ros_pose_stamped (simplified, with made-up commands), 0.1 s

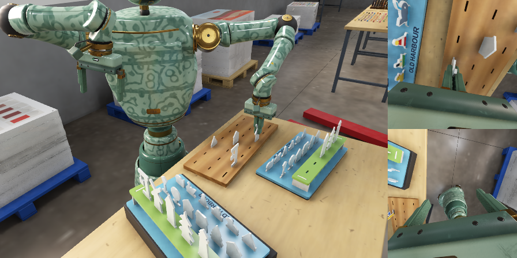R 438 -105 312, 2 -16 -99, -28 -95 15, 110. L 293 424 65, 0 0 -100, -62 -78 0, 3. Base. Camera 1195 155 627, -86 1 -52, 3 100 -3
right_pose: {position: {x: 0.4380, y: -0.1054, z: 0.3121}, orientation: {x: 0.986, y: -0.142, z: 0.023, w: 0.079}}
right_gripper: {position: 0.1100}
left_pose: {position: {x: 0.2928, y: 0.4242, z: 0.0649}, orientation: {x: -0.944, y: 0.329, z: 0.002, w: 0.001}}
left_gripper: {position: 0.0033}
base: {forward: 0.0000, left: 0.0000, turn_left: 0.000}

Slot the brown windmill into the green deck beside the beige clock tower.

left_pose: {position: {x: 0.2932, y: 0.4243, z: 0.0739}, orientation: {x: -0.944, y: 0.329, z: 0.002, w: 0.000}}
left_gripper: {position: 0.0000}
